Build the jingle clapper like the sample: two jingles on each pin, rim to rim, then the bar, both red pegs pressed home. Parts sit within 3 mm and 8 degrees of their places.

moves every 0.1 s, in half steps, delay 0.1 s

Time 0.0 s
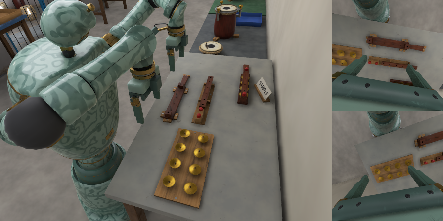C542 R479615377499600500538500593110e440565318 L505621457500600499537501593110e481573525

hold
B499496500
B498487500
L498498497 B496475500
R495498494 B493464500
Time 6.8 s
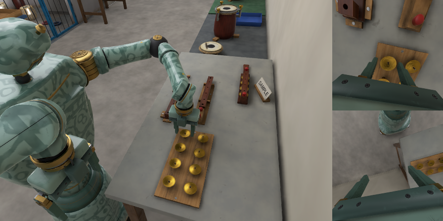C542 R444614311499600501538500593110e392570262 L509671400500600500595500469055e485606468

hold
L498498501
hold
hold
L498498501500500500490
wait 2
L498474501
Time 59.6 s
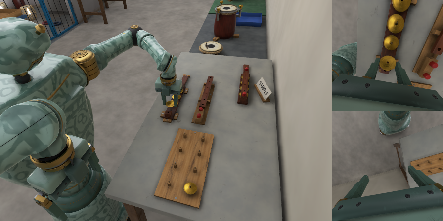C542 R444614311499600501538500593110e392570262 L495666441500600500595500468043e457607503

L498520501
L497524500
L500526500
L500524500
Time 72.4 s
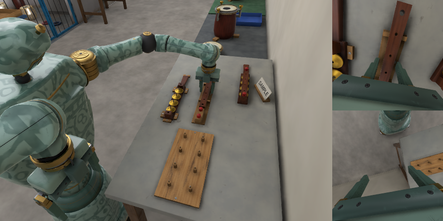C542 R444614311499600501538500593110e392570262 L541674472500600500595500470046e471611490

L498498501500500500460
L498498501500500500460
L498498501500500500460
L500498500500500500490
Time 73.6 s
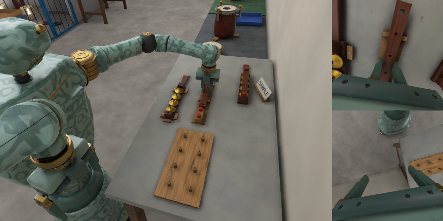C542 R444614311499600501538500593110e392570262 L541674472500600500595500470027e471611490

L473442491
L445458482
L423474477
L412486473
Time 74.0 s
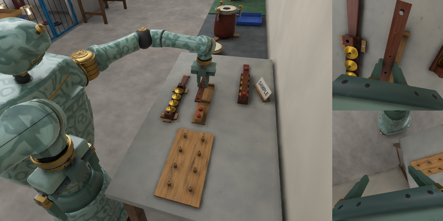C542 R444614311499600501538500593110e392570262 L534663469501600500595499470027e467607494

L407494469
L407498469498500501500
L405502470
L409506472
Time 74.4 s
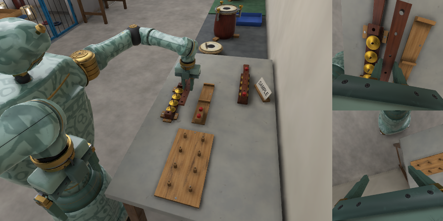C542 R444614311499600501538500593110e392570262 L514662463501600500595499470027e455607504

L427512476
L447516481
L471516490
L490512497
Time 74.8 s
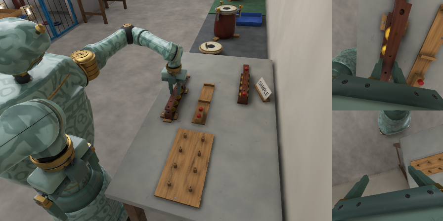C542 R444614311499600501538500593110e392570262 L500665459500600500595500470027e448607508

hold
hold
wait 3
L498504501
L500508500
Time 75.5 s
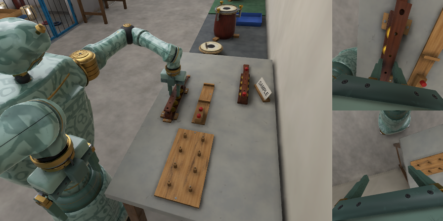C542 R444614311499600501538500593110e392570262 L500666459500600500595500470027e447607508

L500510500
L500510500
L498510501
L498510501
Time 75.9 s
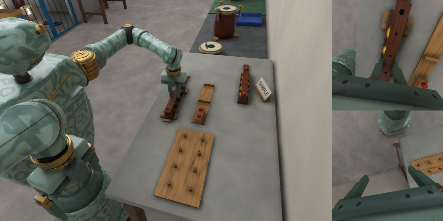C542 R444614311499600501538500593110e392570262 L500668459500600500595500470027e447607508

L500508500
L500506500500500500519
hold
hold
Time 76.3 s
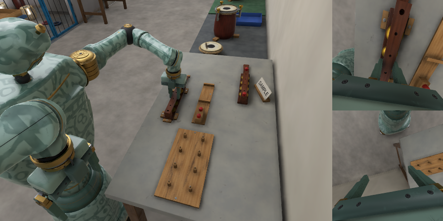C542 R444614311499600501538500593110e392570262 L500670459500600500595500470032e448607508

hold
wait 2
L497480500
L502460496500500500490
L524448481
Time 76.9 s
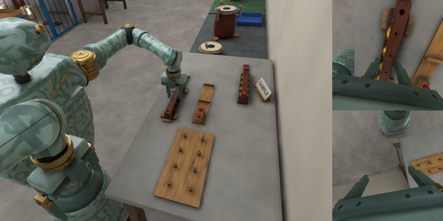C542 R444614311499600501538500593110e392570262 L500669459500600500595500470046e447607508

L549448462
L569464443e578490454
L581484431e585490440
L585496427500502497500
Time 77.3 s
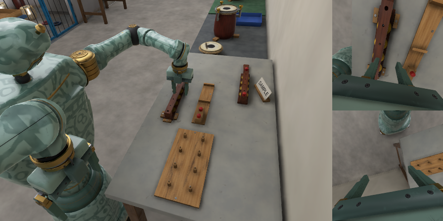C542 R444614311499600500538500593110e392570262 L509659451499600500595501470046e458606502

L582508430
L567520442
L547530460
L524526481
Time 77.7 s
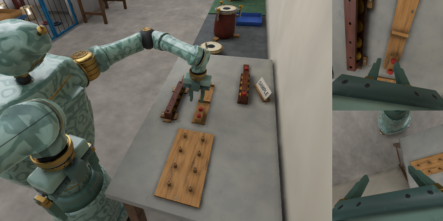C542 R444614311499600500538500593110e392570262 L526660437499600500595501469036e474605487

L506516495
L500508500
hold
hold
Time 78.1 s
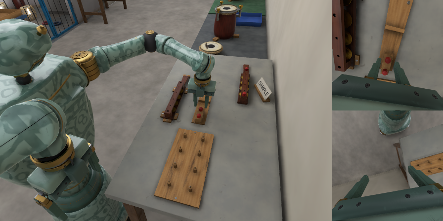C542 R444614311499600500538500593110e392570262 L529664434500600500595500469036e476607484

hold
hold
L497504500
L496508498
L499512498
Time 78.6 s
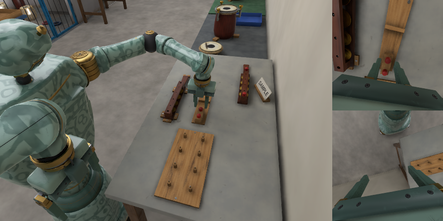C542 R444614311499600501538500593110e392570262 L529665434500600500595500469036e476607484

L500514500
L498514501
L497512500
L500510500
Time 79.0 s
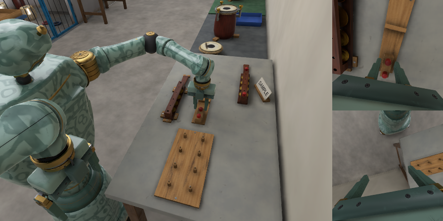C542 R444614311499600501538500593110e392570262 L529668434500600500595500469036e476608484

L500506500
hold
hold
L498498501500502500464
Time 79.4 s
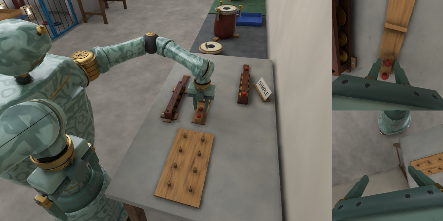C542 R444614311499600501538500593110e392570262 L529670434500600500595500469036e476609484

hold
L499500498500500500500
hold
hold
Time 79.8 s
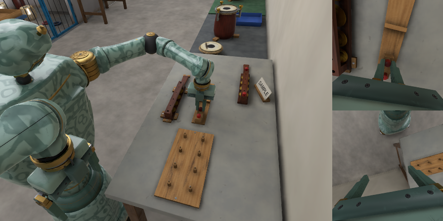C542 R444614311499600501538500593110e392570262 L529670434500600500595500468017e476609484

L498500501
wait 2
L500472500
L498444504
L488438527
L478450553
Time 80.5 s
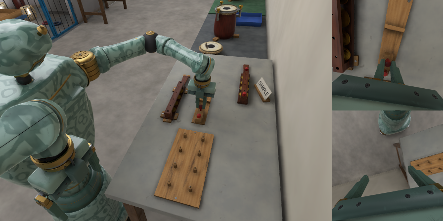C542 R444614311499600501538500593110e392570262 L529664434500600500595500468017e476607484

L470468575
L464480587
L462490591
L462496591
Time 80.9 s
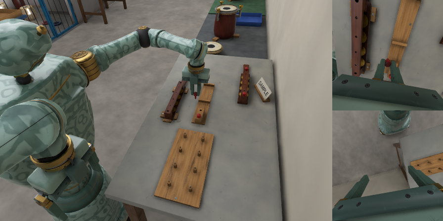C542 R444614311499600501538500593110e392570262 L523656449501600500595499468017e467605495

L462498594
L462500594
L462500594
L463500588
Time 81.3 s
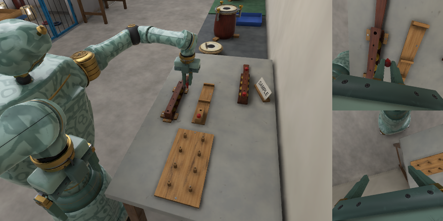C542 R444614311499600501538500593110e392570262 L515656469501600499595499468017e452606506

L469502573
L478504556
L488506530
L496508511
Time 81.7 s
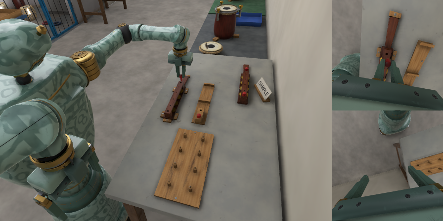C542 R444614311499600501538500593110e392570262 L509657485501600500595499468017e441607511

L498506501501500502500
hold
hold
hold
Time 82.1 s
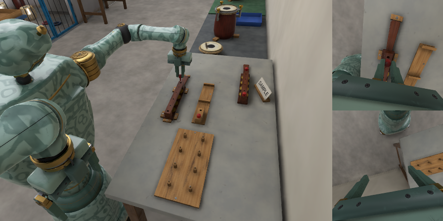C542 R444614311499600501538500593110e392570262 L509658486500600500595500468017e441607511

hold
L502504499
L502512499
L502516499
L500516500
L500516500
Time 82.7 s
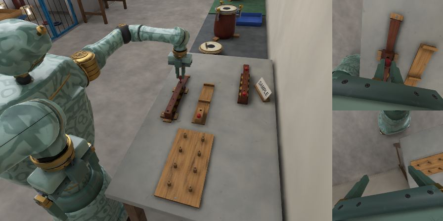C542 R444614311499600501538500593110e392570262 L509660486500600500595500468017e441607511

L500516500
L500512500
L497510500
L497510500
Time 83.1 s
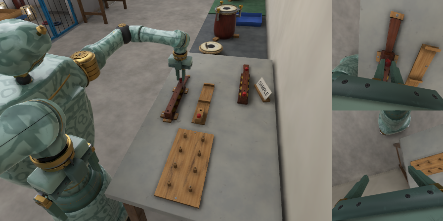C542 R444614311499600501538500593110e392570262 L509663486500600500595500468017e441607511

hold
hold
hold
L500500500500500500510
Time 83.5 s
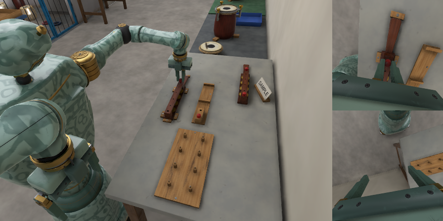C542 R444614311499600501538500593110e392570262 L509664486500600500595500468017e441607511

hold
hold
hold
L497494500
L498482501
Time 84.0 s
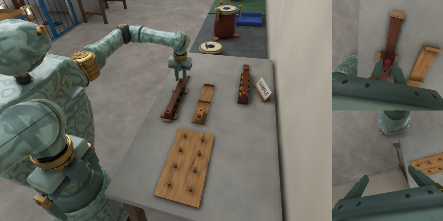C542 R444614311499600501538500593110e392570262 L509664486500600501595500468027e441607511

L500476500
L500480500
L500488500
hold
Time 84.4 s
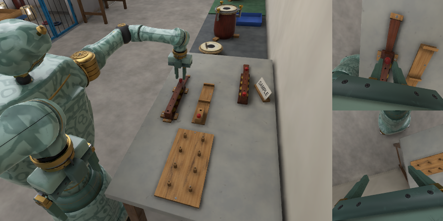C542 R444614311499600501538500593110e392570262 L509660486500600500595500468027e441607511

hold
L498500501500500500473
hold
hold
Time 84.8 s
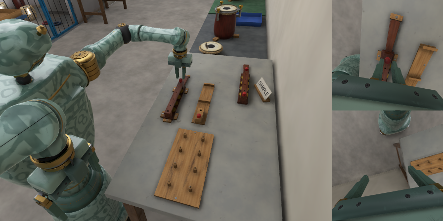C542 R444614311499600501538500593110e392570262 L509660486500600500595500468006e441607511

hold
hold
L499506498
L499512498
L500516500
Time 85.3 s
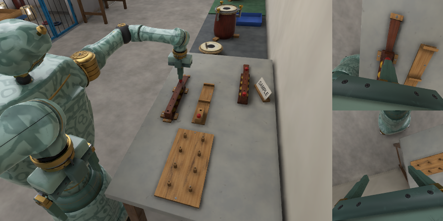C542 R444614311499600501538500593110e392570262 L509661486500600500595500468000e441607511

L498518501
L498522501
L498528501498500501500
L498528501
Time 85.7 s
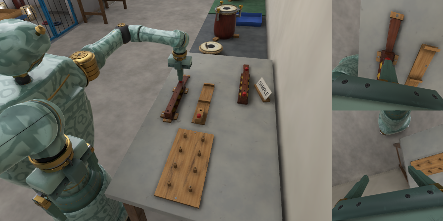C542 R444614310499600501538500593110e392570262 L509663486501600500595499468000e441607511

L498524501
hold
hold
hold
L498510501
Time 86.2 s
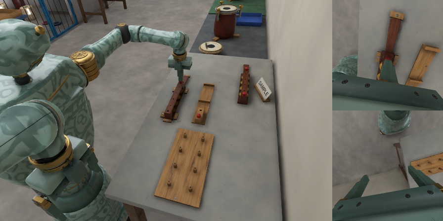C542 R444614310499600501538500593110e392570262 L509664486501600500595499468000e441607511

L498494501
L498478501
L499466493500500500536
L511474459
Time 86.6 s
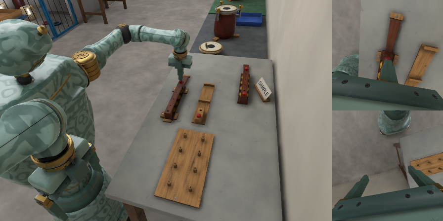C542 R444614311499600501538500593110e392570262 L509661486500600500595500468000e441607511

L524488420
L529498398
L528498391e570492465
L529498388
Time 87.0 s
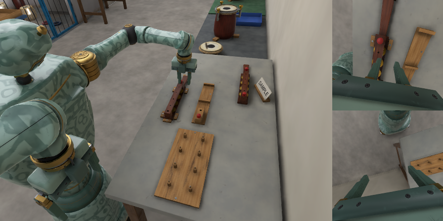C542 R444614311499600500538500593110e392570262 L514659469500600500595501468036e450607507

L530498390499500498500
L530504390
L531504391
L528510391
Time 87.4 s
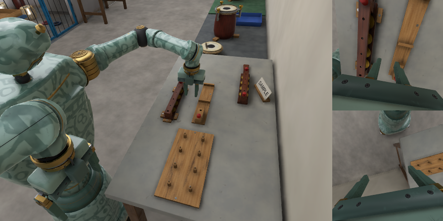C542 R444614311499600500538500593110e392570262 L520659445500600500595500468036e465606496

L525518396
L521530420e544504442
L515540448
L507536477
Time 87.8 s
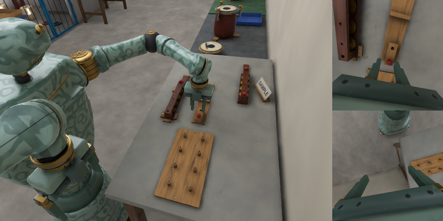C542 R444615311499600500538500593110e392570262 L525664425499600500595501468036e478606481

L501528494
L498516501
L498508501
hold
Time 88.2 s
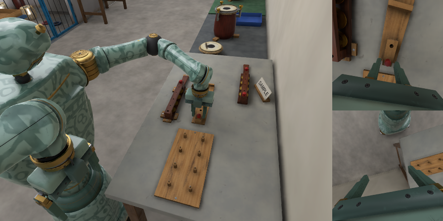C542 R444614311499600501538500593110e392570262 L526669423500600500595500468036e479609479

L500500500
hold
L498500501
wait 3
L497498502500500500464
hold
hold
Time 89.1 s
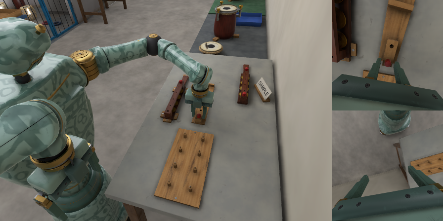C542 R444614311499600501538500593110e392570262 L525670423500600500595500468036e479609479

L498500501
hold
hold
L498472501
L494444502
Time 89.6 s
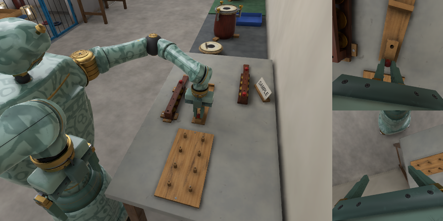C542 R444614311499600501538500593110e392570262 L525669424500600500595500468017e479609479

L472436507
L446446512
L424466520500500500500
L409482524
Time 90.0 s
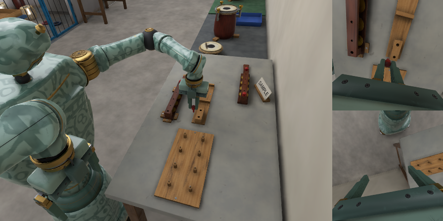C542 R444614311499600501538500593110e392570262 L518657426501600500595499468017e476604484

L400494525
L400498525
L415502521
L436504515
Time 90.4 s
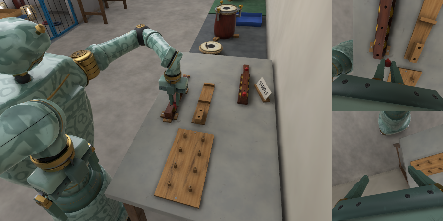C542 R444614311499600501538500593110e392570262 L498656431501600500595499468017e466604495

L465508507
L487510503
hold
L500502500
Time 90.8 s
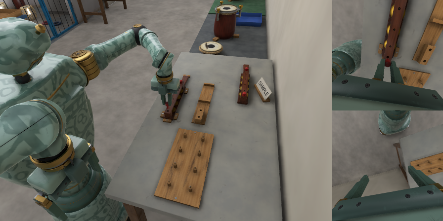C542 R444614311499600501538500593110e392570262 L491658433500600500595500468017e462605499

hold
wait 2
L500504500
L499510498
L499516498
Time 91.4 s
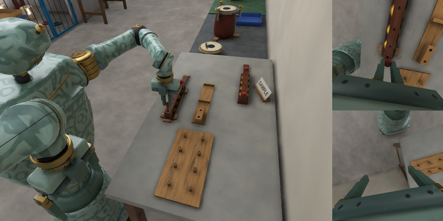C542 R444614311499600501538500593110e392570262 L492658432500600500595500468017e462605499

L500518500
L500516500
L498514501
L498514501
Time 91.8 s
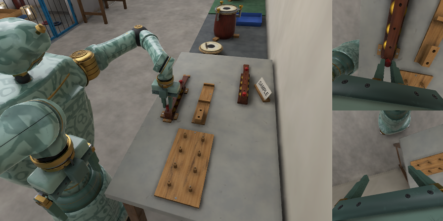C542 R444614311499600501538500593110e392570262 L492662432500600500595500468017e462606499

L498512501
L500508500
hold
hold
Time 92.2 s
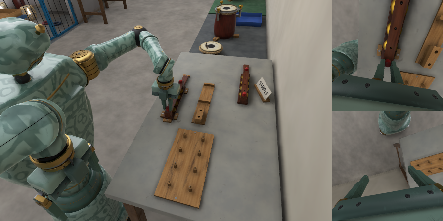C542 R444614311499600501538500593110e392570262 L492664432500600500595500468017e462606499

hold
L500502500500500500510
hold
hold
hold
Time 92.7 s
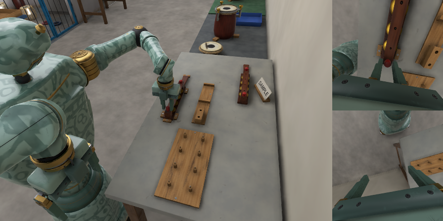C542 R444614311499600501538500593110e392570262 L492664432500600500595500468027e462606499

L498492501
L498482501
L498476501
L500480500
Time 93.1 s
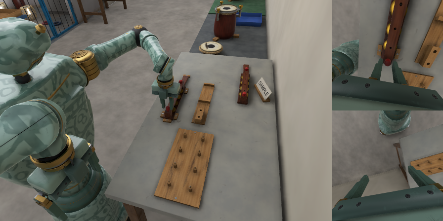C542 R444614311499600501538500593110e392570262 L492662432500600500595500468027e462606499

L500488500
L500494500
hold
hold
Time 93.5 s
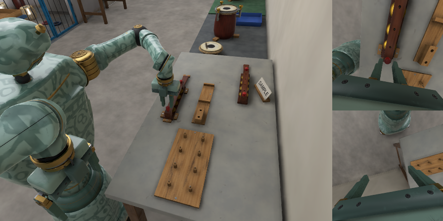C542 R444614311499600501538500593110e392570262 L492660432500600500595500468027e462605499

L499500498500500500473
hold
hold
L498498501
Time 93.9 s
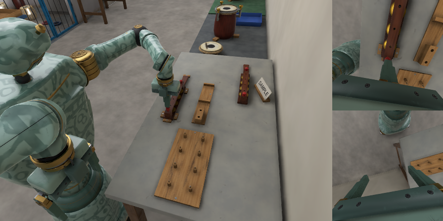C542 R444614311499600501538500593110e392570262 L492660432500600500595500468000e462605499

L498502501
L498508501
L500514500
L500518500
L498520501
